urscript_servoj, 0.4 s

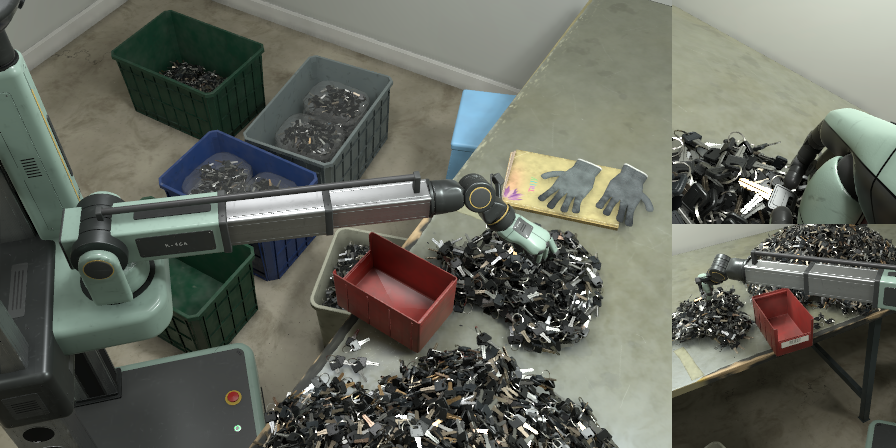R joints 4 89 193 188 -29 -50 53, 961 -123 112, 22 0 -98, 71 -69 16, 9, tips 17 30 107, 18 63 108, 7 44 64, -10 42 57. Torso joints 579. Camera 366 -1131 1513, 10 65 -75, 98 -20 -5
servoj([0.0753, 1.5476, 0.193, 0.188, -0.4999, -0.8693, 0.9242])
rq_move(231)
set_thumb([0.017, 0.030, 0.107])
set_index([0.018, 0.063, 0.108])
set_middle([0.007, 0.044, 0.064])
set_ring([-0.010, 0.042, 0.057])
set_torso([0.579])

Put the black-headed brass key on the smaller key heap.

servoj([0.0864, 1.5401, 0.217, 0.212, -0.4323, -1.0309, 0.8233])
rq_move(255)
set_thumb([0.017, 0.033, 0.105])
set_index([0.019, 0.058, 0.106])
